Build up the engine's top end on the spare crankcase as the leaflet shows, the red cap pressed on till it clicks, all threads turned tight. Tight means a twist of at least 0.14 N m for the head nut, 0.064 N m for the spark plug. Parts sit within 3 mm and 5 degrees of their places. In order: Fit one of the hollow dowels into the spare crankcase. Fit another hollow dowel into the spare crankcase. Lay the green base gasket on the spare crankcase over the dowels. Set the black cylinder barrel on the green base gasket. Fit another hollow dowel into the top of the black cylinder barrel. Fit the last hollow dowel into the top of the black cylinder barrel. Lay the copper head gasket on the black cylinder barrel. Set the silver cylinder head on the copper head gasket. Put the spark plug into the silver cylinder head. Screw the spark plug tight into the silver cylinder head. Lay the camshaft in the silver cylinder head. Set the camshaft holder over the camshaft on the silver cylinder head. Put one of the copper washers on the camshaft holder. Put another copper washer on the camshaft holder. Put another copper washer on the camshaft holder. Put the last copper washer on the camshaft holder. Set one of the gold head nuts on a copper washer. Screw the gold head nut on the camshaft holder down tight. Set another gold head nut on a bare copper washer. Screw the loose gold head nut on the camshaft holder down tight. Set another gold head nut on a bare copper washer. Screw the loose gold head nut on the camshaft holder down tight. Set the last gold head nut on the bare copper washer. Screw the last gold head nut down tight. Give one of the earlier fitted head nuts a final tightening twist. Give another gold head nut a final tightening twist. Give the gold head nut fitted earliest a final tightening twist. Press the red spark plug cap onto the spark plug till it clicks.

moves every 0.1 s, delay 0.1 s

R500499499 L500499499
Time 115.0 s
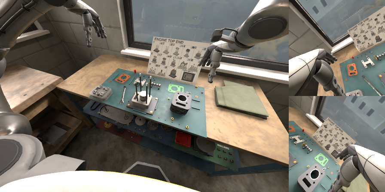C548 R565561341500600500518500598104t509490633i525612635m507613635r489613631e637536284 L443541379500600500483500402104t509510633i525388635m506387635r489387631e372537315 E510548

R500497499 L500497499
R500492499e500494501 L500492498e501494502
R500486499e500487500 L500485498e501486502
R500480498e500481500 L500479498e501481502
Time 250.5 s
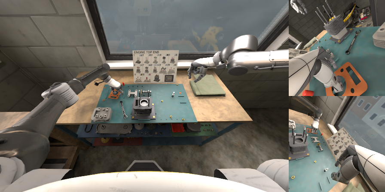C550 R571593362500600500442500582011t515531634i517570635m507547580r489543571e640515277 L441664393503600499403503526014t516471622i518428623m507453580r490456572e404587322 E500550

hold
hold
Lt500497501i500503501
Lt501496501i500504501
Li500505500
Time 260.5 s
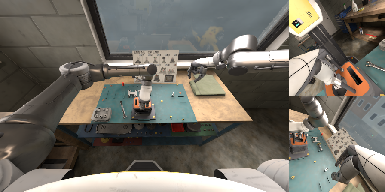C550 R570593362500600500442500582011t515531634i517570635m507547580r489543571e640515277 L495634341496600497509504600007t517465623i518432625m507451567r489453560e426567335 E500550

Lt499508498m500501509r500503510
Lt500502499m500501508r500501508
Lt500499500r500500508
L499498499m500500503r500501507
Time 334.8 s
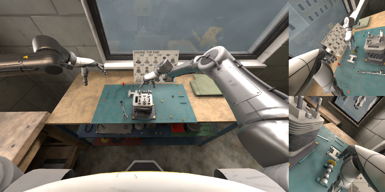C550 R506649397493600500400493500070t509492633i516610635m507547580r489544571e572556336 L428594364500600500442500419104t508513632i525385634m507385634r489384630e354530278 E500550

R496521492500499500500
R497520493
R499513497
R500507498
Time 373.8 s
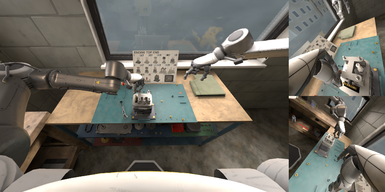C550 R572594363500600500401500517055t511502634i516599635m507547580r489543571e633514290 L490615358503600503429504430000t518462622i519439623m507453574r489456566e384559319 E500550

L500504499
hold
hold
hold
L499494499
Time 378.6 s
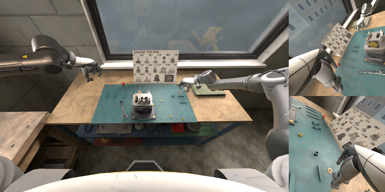C550 R584657399497600502430497571014t516528622i518571623m507547580r489543571e622559312 L427593364500600500442500419017t516472622i517427624m507453580r489456571e353531277 E500550

Rt500501500i500501500
hold
hold
hold
L501499499
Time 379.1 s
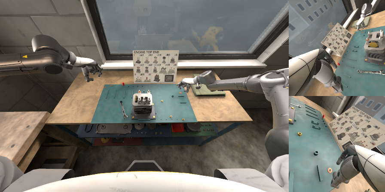C550 R584657399497600502430496571014t516529622i518572623m507547580r489543571e622560312 L427593364500600500442500419017t516472622i517427624m507453580r489456571e353531278 E500550

hold
hold
hold
R499504498
R497509497
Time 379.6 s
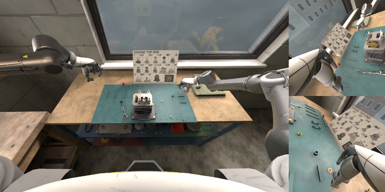C550 R584657399497600502430496571014t516529622i518572623m507547580r489543571e622560312 L427593364500600500442500419017t516472622i517427624m507453580r489456571e353531278 E500550

R496515496
R496518496500500499500
R497516497
R498511498
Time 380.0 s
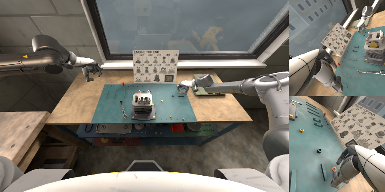C550 R582664398498600502430497571014t516529622i518572623m507547580r489543571e621565312 L427593364500600500442500419017t516472622i517427624m507453580r489456571e353531278 E500550

R500505499
hold
hold
hold
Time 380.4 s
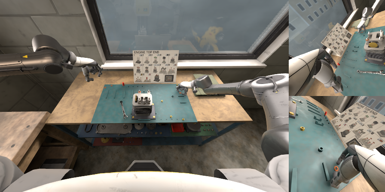C550 R582666398498600502430497571013t516530622i518572623m507547580r489543571e620567312 L427593364500600500442500419017t516472622i517427624m507453580r489456571e353531278 E500550

R500501499t500503500i500497500
Rt500504500i500496500
hold
Rt501504501i501496501
Rt500504501i500496501
Rt501504501i501496501
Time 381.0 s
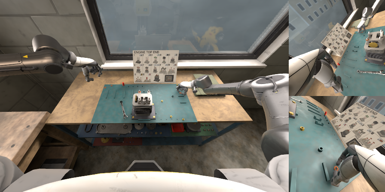C550 R582666398498600502430497571007t517534622i518568623m507547580r489543571e620567312 L427593364500600500442500419017t516472622i517427624m507453580r489456571e353531278 E500550

Rt501505500i500495500
Rt501505500i501495500
Rt501505500i500495500
R501502498t500502499i500498499
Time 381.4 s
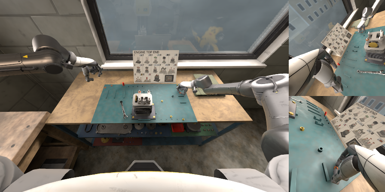C550 R582665398498600503430497571001t518538623i519564624m507547580r489543571e620567312 L427593364500600500442500419017t516472622i517427624m507453580r489456571e353531278 E500550

R501502498t501505498i501495498m500500497r500501498
Ri501495497r500500497
Rt501506498m500500496r500500497
Rm500500497r500500497 L501499499
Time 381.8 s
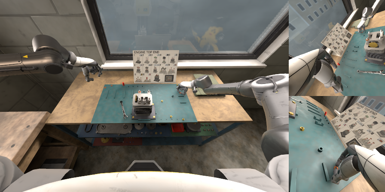C550 R582666398498600502430497571001t518538622i519564624m507547577r489544569e620567312 L427593364500600500442500419017t516472622i517427624m507453580r489456571e353531278 E500550

hold
Rm500500497r500500497
hold
R500496499t500505499m500500497r500501497
R500490498i500495499m500501498
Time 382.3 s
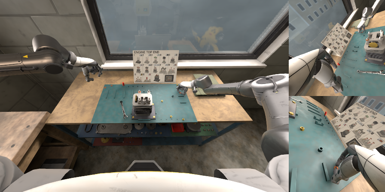C550 R582665398498600502430497571001t518538623i519564624m507547573r489544564e620566312 L427593364500600500442500419017t516472622i517427624m507453580r489456571e353531278 E500550

R496481496t500503499i500497499
R488472491500498500500m500500501r500500501
R476468486500497500500m500500502r500500502
R466469481500497500500
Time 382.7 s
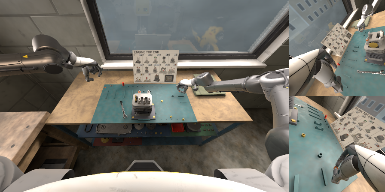C550 R576655395498600503428497570002t518538623i519564624m507547572r489545564e623556312 L427593364500600500442500419017t516472622i517427624m507453580r489456571e353531278 E500550

R460471477500496500500
R458471476499495501500
R458471476499495501500
R458471476499496500500
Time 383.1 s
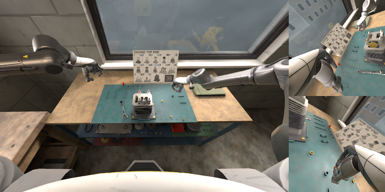C550 R559643386498600503424496565002t518538623i519564624m507548573r489545565e622542313 L427593364500600500442500419017t516472622i517427624m507453580r489456571e353531278 E500550

R458471476499496500500m500500501r500500501
R458471476499495500500
R458471477500495500500
R458471477500495500500
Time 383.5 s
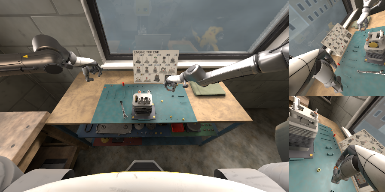C550 R541631376498600503420497560002t518538623i519564624m507547574r489545566e615528316 L427593364500600500442500419017t516472622i517427624m507453580r489456571e353531278 E500550

R458471476499496501500
R458471476499496501500
R459471476500496500500
R459471476500495500500
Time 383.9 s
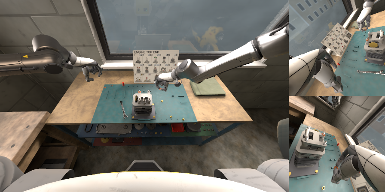C550 R523619366497600502417496556002t518538623i519564624m507548574r489545566e604514319 L427593364500600500442500419017t516472622i517427624m507453580r489456571e353531278 E500550

R461473478499495500500
R465476480499496500500
R474485484500497500500
R485499490
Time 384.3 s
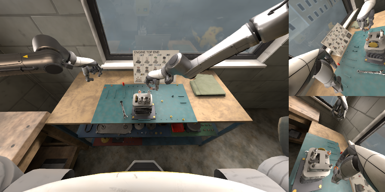C550 R509610358497600502414497551002t518538623i519564624m507548574r489545566e593503320 L428593364500600500442500419017t516472622i517427624m507453580r489456571e354531278 E500550

R494506495
hold
hold
R501499498
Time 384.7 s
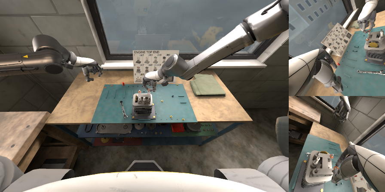C550 R506612357497600502414497550002t518538623i519564624m507548574r489545566e592505321 L427593364500600500442500419017t516472622i517427624m507453580r489456571e354531278 E500550

hold
hold
hold
R502500500
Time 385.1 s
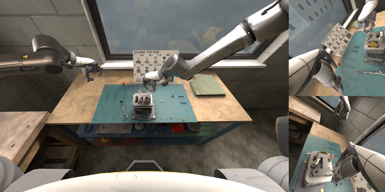C550 R506612357497600502414497550002t518538623i519564624m507548574r489545566e592505321 L427593364500600500442500419017t516472622i517427624m507453580r489456571e354531278 E500550

hold
R502499499
hold
hold
R501498498
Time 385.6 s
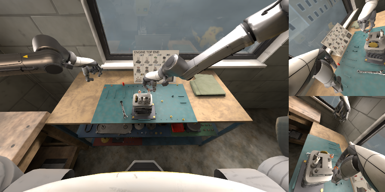C550 R507612357497600502414497550002t518538623i519564624m507548574r489545566e592505321 L427593364500600500442500419017t516472622i517427624m507453580r489456571e354531278 E500550

R501498497
hold
hold
hold
R501502500
